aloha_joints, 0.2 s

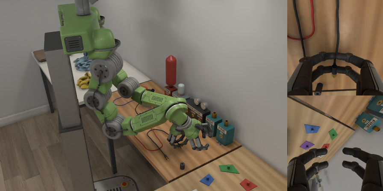R joints 33 -22 33 111 46 -101 -41, 477 -386 193, 64 -12 -76, 60 70 39, 34, tips 18 -25 131, 18 25 131, -18 25 131, -18 -25 131. L joints -48 22 19 50 144 111 21, 419 -184 30, 0 0 -100, 99 16 0, 0, tips 18 8 129, 18 -6 129, -18 -13 128, -18 10 128. Torso joints 742. Base. Camera -49 -1303 1061, 22 83 -51, 96 -28 -5
[-0.844, 0.387, 0.340, 0.868, 2.512, 1.940, 0.374, 0.00, 0.018, 0.008, 0.129, 0.018, -0.006, 0.129, -0.018, -0.013, 0.128, -0.018, 0.010, 0.128, 0.583, -0.380, 0.571, 1.941, 0.798, -1.768, -0.707, 0.27, 0.018, -0.025, 0.131, 0.018, 0.025, 0.131, -0.018, 0.025, 0.131, -0.018, -0.025, 0.131, 0.742, 0.000, 0.000, 0.000]

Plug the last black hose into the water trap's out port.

[-0.839, 0.261, 0.414, 1.012, 2.497, 1.951, 0.397, 0.00, 0.018, -0.013, 0.112, 0.018, 0.025, 0.101, -0.018, 0.018, 0.104, -0.018, -0.020, 0.104, 0.582, -0.382, 0.571, 1.944, 0.797, -1.768, -0.706, 0.27, 0.018, -0.025, 0.131, 0.018, 0.025, 0.130, -0.018, 0.025, 0.130, -0.018, -0.025, 0.130, 0.742, 0.000, 0.000, 0.000]
